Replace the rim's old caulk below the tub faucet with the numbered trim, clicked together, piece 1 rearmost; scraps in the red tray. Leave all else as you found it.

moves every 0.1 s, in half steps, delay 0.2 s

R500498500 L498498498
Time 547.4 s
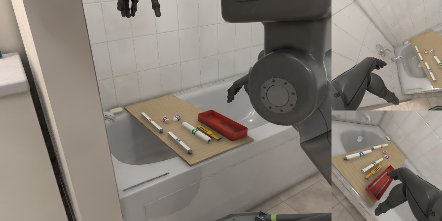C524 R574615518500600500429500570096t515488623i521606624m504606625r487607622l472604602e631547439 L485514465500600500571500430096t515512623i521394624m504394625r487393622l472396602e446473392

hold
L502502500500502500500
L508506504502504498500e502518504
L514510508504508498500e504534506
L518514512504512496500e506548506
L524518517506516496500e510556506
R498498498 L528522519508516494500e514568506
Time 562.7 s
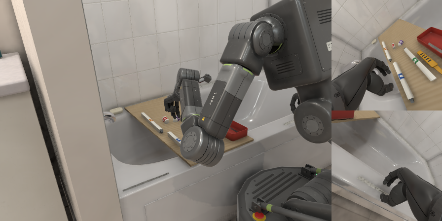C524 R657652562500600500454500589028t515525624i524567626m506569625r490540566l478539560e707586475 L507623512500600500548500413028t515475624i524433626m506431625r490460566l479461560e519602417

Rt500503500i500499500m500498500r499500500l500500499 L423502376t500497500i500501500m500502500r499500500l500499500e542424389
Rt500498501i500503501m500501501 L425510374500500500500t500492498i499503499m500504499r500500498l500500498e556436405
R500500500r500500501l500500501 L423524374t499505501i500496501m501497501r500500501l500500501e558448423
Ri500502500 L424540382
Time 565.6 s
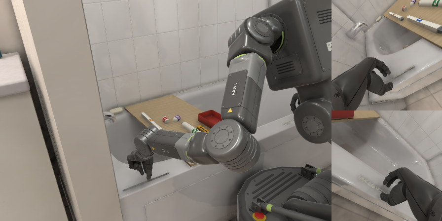C524 R657652562500600500454500589024t515527624i524566625m506566625r490540566l479539560e707586475 L472653460500600500548500412024t515473624i523434625m507434625r490460566l478461560e533583384

R500538502500502500500t500506500i500496500m500495500 L500536508500502500500t500494500i500505500m500505500
R500534502 L500532504
R500522500t500505500i500495500m500495500 L500520502t500495500i500505500m500505500
R500510500t500505500i500495500m500495500 Lt500495500i500505500m500505500
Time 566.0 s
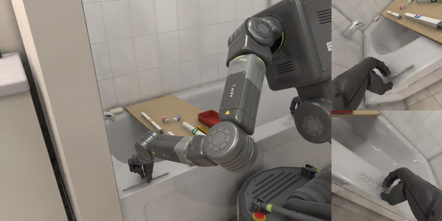C524 R657658562500600500455500589019t515530625i524564625m506563626r490540566l479539560e705588475 L472658462500600500546500411018t515470624i523436626m507436625r490460566l478461560e532585386

Ri500495500m500495500 Li500505500m500505500
Rt500505500i500495500m500494500 Lt500494500i500505500m500505500
Rt500506500i500495500m500494500 Lt500493500i500506500m500505500
R500504502i500495500m500494500 Lt500492499i500506500m500505500
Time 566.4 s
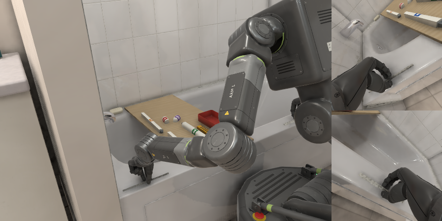C524 R657660562500600500455500589009t515534625i524558625m506557626r490540566l479539560e704589475 L472659462500600500546500411009t515467625i523442626m507443625r490460566l478461560e532585387

Rt500502499i500495500 L502506500t500492499i500505500m500505500
Rt500508497i500499499m500498498 Lt501489496i499504498m499504498
Rt501512496i499498498m499498497r500500498l500500499 Lt501488496i499503498r500500498l500500498
Rm499498498l500500498 Lt501487496i499504498m499504498
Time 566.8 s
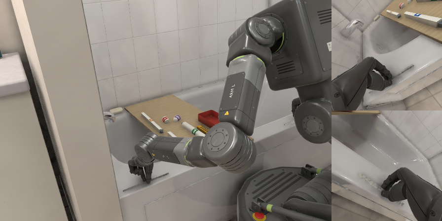C524 R657660562500600500455500590002t515535625i524552626m507551626r490540566l479539560e704589475 L472659462500600500546500411001t515464626i524448626m507447626r490460566l478461560e531585387

R500496502r500500497 L500498502r500499498
R498484504l500500498 L500486502r500499498l501500499
R498464504t500508498 L500466500
R500444502t500506498i500497499 L500442500i499505498m500505498l501499499
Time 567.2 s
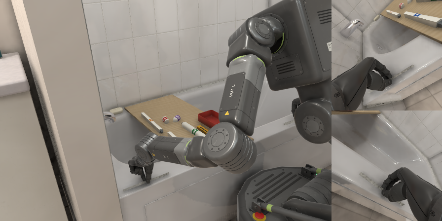C524 R657660562500600500455500589000t515538624i523552624m506551624r490540564l478539558e704589475 L472659462500600500546500411000t515462625i523449625m506448625r490460564l478461558e532585387

R502442500m500497498 L500438500
R500452500 L502452500
R500472500 L500474500
L500488502
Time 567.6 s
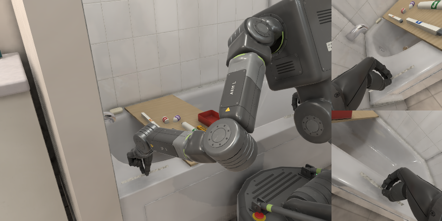C524 R657650562500600500455500590000t515539624i524553624m506551624r490540563l478539557e706586475 L472650462500600500546500411000t515461625i524449625m507448626r490459562l479460557e531582384

hold
hold
R498500500500498500500
R490498496500490500500
R474494489500476500500 L500498500
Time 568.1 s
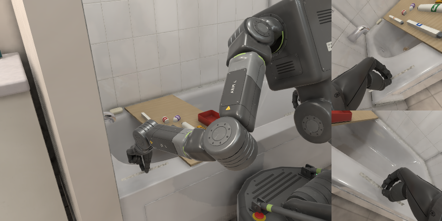C524 R657648562500600500455500589000t515539624i524552624m506551624r490540563l478539557e707585475 L472648462500600500546500411000t515461625i524449625m507448626r490459562l479460557e531581383

R446488481500452500500
R419484470500430500500
R393482460498408500500e565476645
R377480453498394502500e548484687
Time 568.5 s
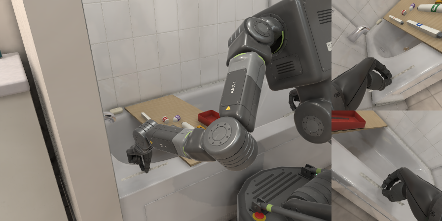C524 R650646560500600501438500578000t515539624i524552624m506551624r490540563l478539557e712583479 L472648462500600500546500411000t515461625i524449625m507448626r490459562l479460557e531581383

R371480451498388502500e518498710
R379480453498392500500e474530683
R381484453500396500500e425578632
R377486455500400502500e380618579
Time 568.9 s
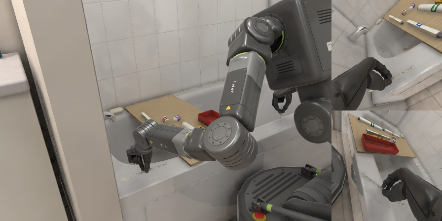C524 R630644552500600500405500531000t515539624i524552624m506551624r490540563l478539557e721580510 L472648462500600500546500411000t515461625i524449625m507448626r490459562l479460557e531580383

R363488463498414502500e347628563
R350488477498434502500e325610566 Lm499506497r500500499l500500499
R338492499498460502500e317584566
R328496520500480502500e313560556
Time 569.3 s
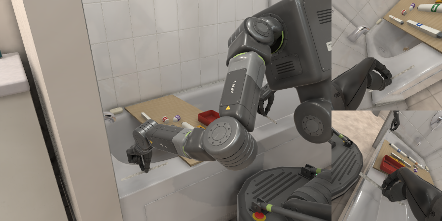C524 R607642544501600500405501469000t515539624i524552624m506551624r490540563l478539557e702598530 L472648462500600500546500411000t515461625i524449625m507448626r490459562l479460557e531581383

R333496532e325536544 L506496506
R349498535 L514494512
R387510526t501505499i499497499m500496499 L533490531e514520508
R426526518 L553486553e520532514
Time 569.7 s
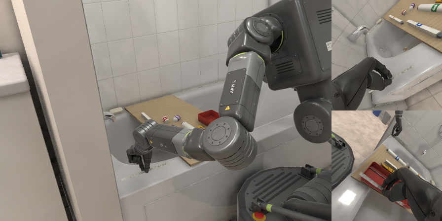C524 R573641547501600500413501451000t515539624i524552624m506551624r490540563l478539557e667611541 L472648462500600500546500411000t515461625i524449625m506449625r490459562l479460556e531581383

R464546509t500502499i499499499m500498499 L574484576e525546525
R488556506t500500499i500501500m500501500 L588484590500502500500e525554535
R500546500t500499499i501502500m500502499 L596484598500510500500
R502526500t500499500i501502500m500503500 L600482602500522500500
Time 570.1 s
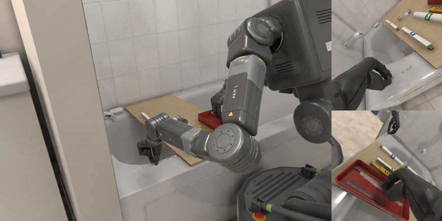C524 R559647551501600500412501452000t516538625i523552624m506551624r490540563l478539557e651612544 L483646473500600500546500411000t515461625i524449625m506449625r490459562l479460556e535586386

R502508500t500498500i500503500m500503500 L598482600500544500500
Rt500494501i500507501m500508501r500500501l500500501 L598482602500566500500
R502494500t500493500i500508501m500510501r500500502l500500502 L600484602500584500500e405504564
R502484500t500499500i500502501m500503501 L600486600500594498500e402508584
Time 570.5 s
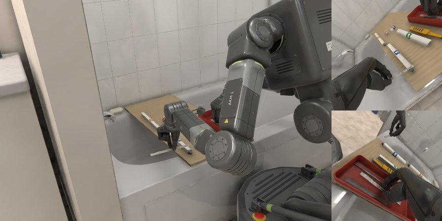C524 R559652551500600500412500452004t516536624i524555624m506554624r490540563l478539557e651612542 L501643492500600500528500404000t515461625i524449625m506449625r490459562l479460556e534594394

R502462500t500496500i500505500m500505500r500500502 L600488600502600498500e412516606
R504442500t500492500i500509500m500509500l501500501 L598490600502602498500e427526628
R514436504t499490500i500510500m500510500 L598494602502600498500e449534649
R532448509m500507500 L598496600500596498500e473536663
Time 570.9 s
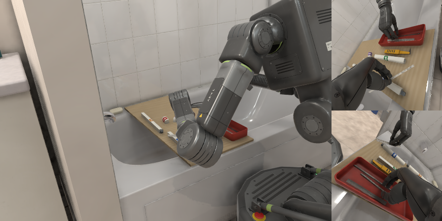C524 R559648551500600500412500452017t515531624i524562625m506562625r490540565l478539559e652612543 L520641511499600499469499405000t515461625i524449625m506449625r490459562l479460556e517596409

R560462515t500497500 L600496600500584498500
R586470524 L600494602500568498500
R607476530 L598496598502544498500
R619480533498502500500 L592496592502524498500
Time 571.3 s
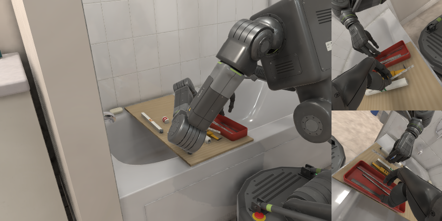C524 R566639553500600500412500452034t515522624i524571625m506571625r490540566l479539559e655611545 L538641530499600499421499439000t515461625i524449625m506449625r490459562l479460556e511603438

R625484535500508500500e614472490 L576504576502510500500
R625490535500514500500e614468480 L557514557
R615496532500518498500e609464472 L533536535
R603498528500520498500e597460472 L518556516t501492498
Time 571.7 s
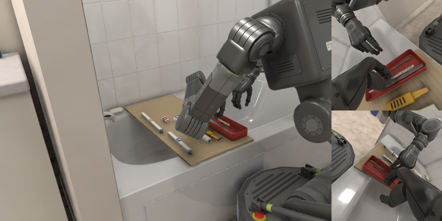C524 R589635559499600500411499455034t515522624i524571625m506571625r490540566l479539559e676607546 L554642546500600500412499453000t515461625i524449625m506449625r490459562l479460556e517606462

R578498520500518498500 L504554504t500496499i499502499m500502499
R554500513500514498500 L500542496t500500499i500499500m500499500
R528498507 L498520498t500501500
L500508498t500501500i500498500m500498500
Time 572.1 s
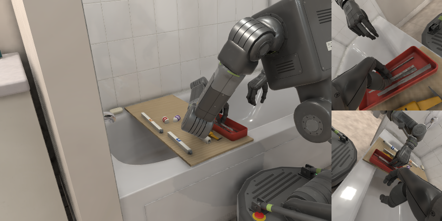C524 R606635564500600500406500465034t515522624i524571625m506571625r490540566l479539559e695600540 L558650550499600500412499452000t515462625i523449625m506449625r490459562l479460556e522607466

Lt500502500i500497500m500498500
R500498498500500500500 Lt500503500i500495500m500495500
Lt500508500i500490500m500490500r500500502l500500502
Li500491500m500490500
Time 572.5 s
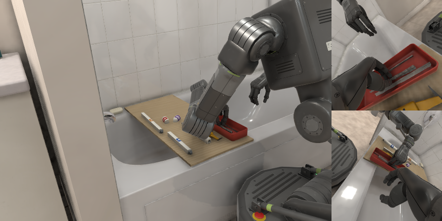C524 R609635565500600500405500468034t515522624i524571625m506571625r490540566l479539559e698598539 L558653550500600500412500452002t514464625i523446625m506446626r490459562l479460556e522608465

Li500493500r500500502
Lr500500502l500500501
R498498498 Ll500500501
L498496498r500500502
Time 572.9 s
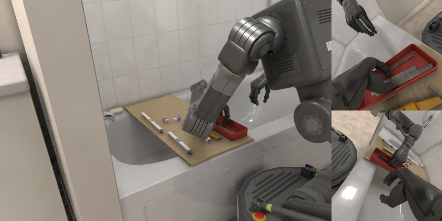C524 R609635565500600500405500468034t515522624i524571625m506571625r490540566l479539559e698598539 L558653550500600500412500452019t514471625i523437625m506436625r490459563l479460558e522608465

Lr500501501l500501501
hold
L500498498t501499499
hold
hold
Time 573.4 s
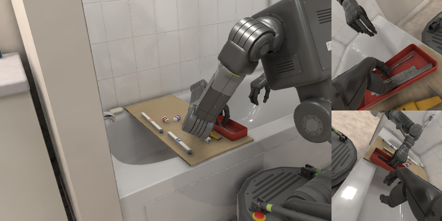C524 R609635565500600500405500468034t515522624i524571625m506571625r490540566l479539559e698598539 L558653549500600500412500452020t514471625i524436625m506435626r490460566l478461559e522608465

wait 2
L500496498
L500488498
L500466498
L496448500500498500500t500505500i500495500m500496499
L492442504500490500500t500508500i500493500m500493499
L480454512500478500500m500494500
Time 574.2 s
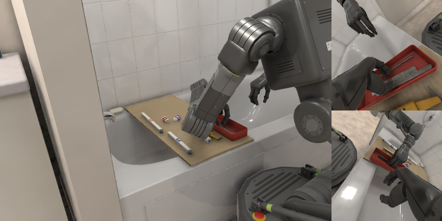C524 R609635565500600500405500468034t515522624i524571625m506571625r490540566l479539559e698598539 L558651549500600500412500452019t515470624i524436625m506435626r490460566l478461559e522608465

L462476521500454500500
L441494533500432500500
L423506542500408500500
L409508550500394500500e540524489
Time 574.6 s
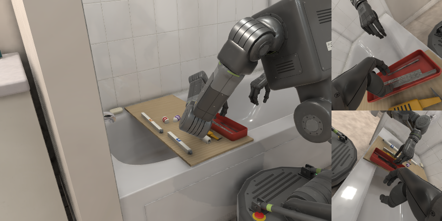C524 R609635565500600500405500468034t515522624i524571625m506571625r490540566l479539559e698598539 L555643551500600500417500444033t515477624i524429625m506429625r490460566l478461559e520607465

L403510554500386502500
L401512554500384502500e540514519
R500496498 L401510556502382504500e513496536
L403510556502384504500e487480552
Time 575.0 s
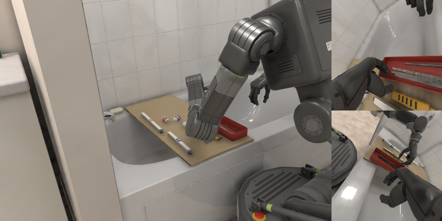C524 R609635565500600500405500468034t515522624i524571625m506571625r490540566l479539559e698598539 L538644560501600499472499404034t515478624i524429625m506429625r490460566l478461559e526611462

L403508558502384504500e476466574
L405508554502390502500e494466588
L415506546502404502500e516470588
L437504537500424502500e530476581
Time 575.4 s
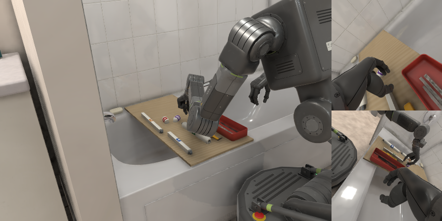C524 R609635565500600500405500468034t515522624i524571625m506571625r490540566l479539559e698598539 L520646571501600499545499411034t515478624i524429625m506429625r490460566l478461559e526608471

L459502523500450504500e523480558
L480500512500472502500
L492500502500488502500
L498498500
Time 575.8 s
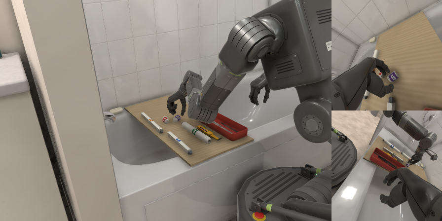C524 R609635565500600500405500468034t515522624i524571625m506571625r490540566l479539559e698598539 L507648578501600500582499443034t515478624i524429625m506429625r490460566l478461559e529603485

hold
hold
L498504500
L494512502t500498500i500502500m500503500
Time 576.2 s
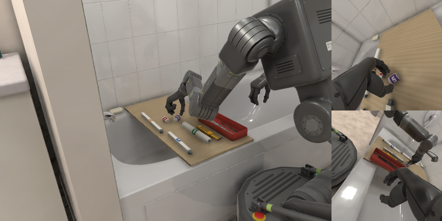C524 R609635565500600500405500468034t515522624i524571625m506571625r490540566l479539559e698598539 L506648579500600500587500450034t515478624i524429625m506429625r490460566l478461559e530602487

L494528502t500496500i500504500m500505500
L496538500m500505500
L498538500t500497500i500504500m500505500
L500526500t500497500i500504500m500505500
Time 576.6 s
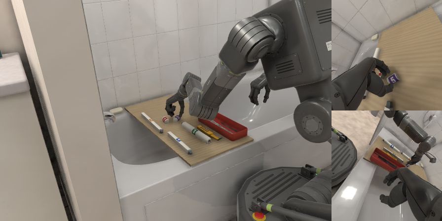C524 R609635565500600500405500468034t515522624i524571625m506571625r490540566l479539559e698598539 L505652580500600500587500450028t515476624i524431625m506432625r490460566l478461559e530602488

L500512500i500504500m500505500
Lt500497500i500504500m500505500
Lt500499500i500504500m500501500
Lt500501500i500504500
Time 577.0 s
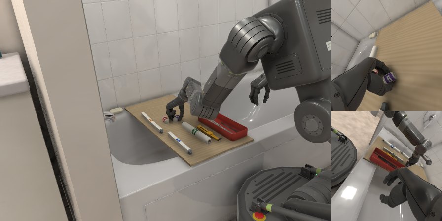C524 R609635565500600500405500468034t515522624i524571625m506571625r490540566l479539559e698598539 L505657580500600500587500450021t515473624i524436625m506438625r490460566l478461559e532602488

Lt499500500i500501500m500501499
Lt500492498i500502499m500505498l501500500
L502494498t501485496i499505498m500507497r500500497l501499498
L502486498t502481494i499508497m500509496
L500476498t502482495r500500497l501500497
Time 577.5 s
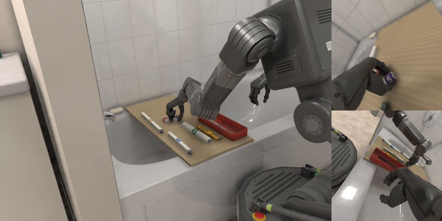C524 R609635565500600500405500468034t515522624i524571625m506571625r490540566l479539559e698598539 L505657580500600500587500450018t515472624i524438625m506439625r490460566l479461559e532602488

L498470498i499508497r500500497l500500498
L498476498r500500497l500500498
Lr500500497l500500498
hold
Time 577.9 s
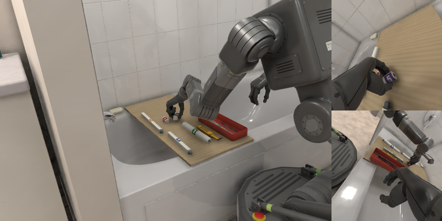C524 R609635565500600500405500468034t515522624i524571625m506571625r490540566l479539559e698598539 L505653580500600500587500450016t516471624i524439625m507439625r490460561l479460556e531602488

Lm499509497r500499497l500499498
hold
L504494498500494500500l500499498
L508490498500486500500r499499499l500499498
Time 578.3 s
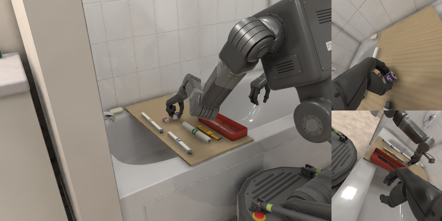C524 R609635565500600500405500468034t515522624i524571625m506571625r490540566l479539559e698598539 L505652580500600500587500450016t516471624i524439625m507439625r491460558l479460553e531602488

L518482496500466500500e518494522
L530472493500444500500e517482538
L542470489500422500500m499509496r500499499e517464556
L550472487500406500500e516444576
